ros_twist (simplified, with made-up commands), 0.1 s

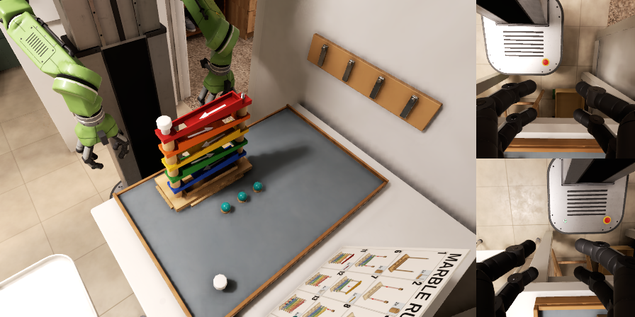R 134 -186 811, -9 0 -100, 0 100 0, 44, tips 18 -30 146, 18 30 147, -18 30 146, -18 -30 147. L 135 185 808, -9 0 -100, 1 100 0, 44, tips 19 30 146, 18 -30 147, -18 -30 146, -18 30 147. Base. Camera 752 -263 1446, -48 44 -76, 62 78 6

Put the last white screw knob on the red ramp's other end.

right_twist: {linear: {x: 0.142, y: 0.000, z: 0.028}, angular: {x: -0.01, y: -0.01, z: 0.50}}
right_gripper: {position: 0.044}
right_thumb: {thumb_x: 0.000, thumb_y: 0.000, thumb_z: 0.000}
right_index: {index_x: 0.000, index_y: 0.000, index_z: 0.000}
right_middle: {middle_x: 0.000, middle_y: 0.000, middle_z: 0.000}
right_ring: {ring_x: 0.000, ring_y: 0.000, ring_z: 0.000}
left_twist: {linear: {x: 0.000, y: 0.004, z: -0.001}, angular: {x: 0.00, y: 0.00, z: 0.00}}
left_gripper: {position: 0.043}
left_thumb: {thumb_x: 0.000, thumb_y: 0.000, thumb_z: 0.000}
left_index: {index_x: 0.000, index_y: 0.000, index_z: 0.000}
left_middle: {middle_x: 0.000, middle_y: 0.000, middle_z: 0.000}
left_ring: {ring_x: 0.000, ring_y: 0.000, ring_z: 0.000}
cmd_vel: {linear: {x: 0.000, y: 0.000}, angular: {z: 0.00}}
